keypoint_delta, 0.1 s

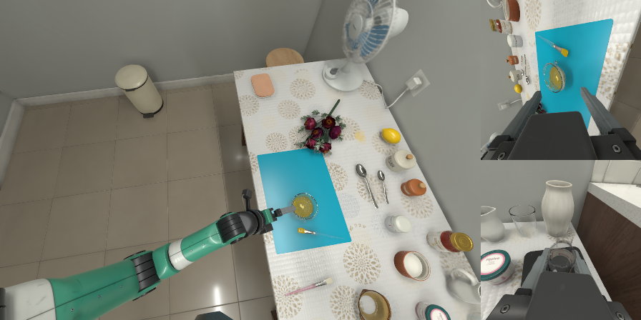R 609 693 -390, 87 48 -9, -10 0 -100, 44. L 144 684 70, 68 69 22, -66 72 -22, 80. Base. Camera 781, 0 93 36, 100 0 0

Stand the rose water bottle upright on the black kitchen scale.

R503515497497502488499502508 L500500500
